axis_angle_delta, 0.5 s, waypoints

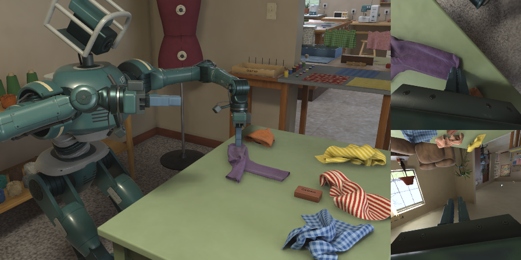R 521 -174 1111, 75 66 -8, -66 74 -10, 10. L 453 306 815, 7 -12 -99, -50 85 -14, 2. Base. Camera 1036 -873 1362, -51 78 -35, 84 54 -2

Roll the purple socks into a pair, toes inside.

right position: 0.0 0.0 0.0
left position: 0.3 -0.4 2.8; rotation: 0.49 0.86 0.16 0.3; gripper: 0.0
base: 0.0 0.0 0.0
